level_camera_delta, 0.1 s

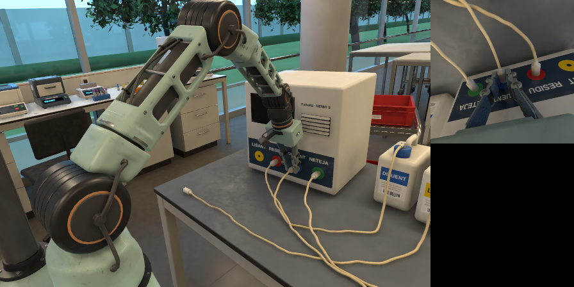R 225 442 868, 24 94 25, -70 -2 71, 17. Base. Camera 532, -3 36 93, 100 8 0

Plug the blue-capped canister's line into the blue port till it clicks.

R509499509502500498483
